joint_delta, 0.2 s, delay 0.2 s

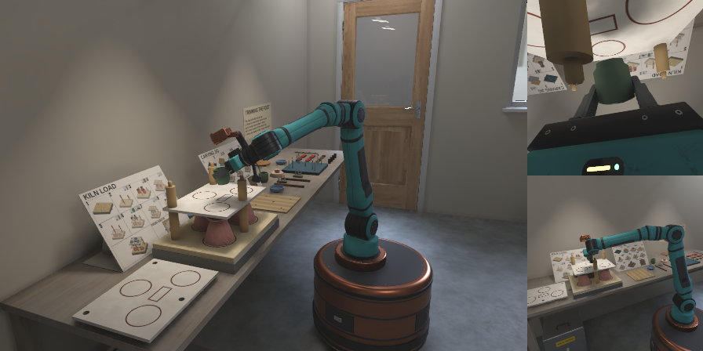R joints -48 11 89 -61 73 87, 702 440 291, 76 -40 -51, 43 90 -7, 56. Base. Camera 533 1759 648, 1 -96 -27, -100 0 -3

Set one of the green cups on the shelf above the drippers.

R464561463439508591490 B500500500
